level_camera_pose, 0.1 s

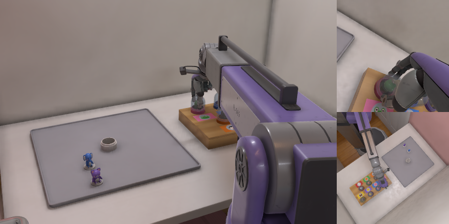R 102 527 1177, 0 100 0, -13 0 99, 43, tips 16 15 122, 23 73 123, 6 73 123, -8 29 65, -17 31 57. Base. Camera 605, 0 43 90, 100 0 0
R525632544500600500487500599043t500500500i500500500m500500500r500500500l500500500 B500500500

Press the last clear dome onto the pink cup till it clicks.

R526634544500600500487500599027t503539486i498480495m500479493r500500498l500499502
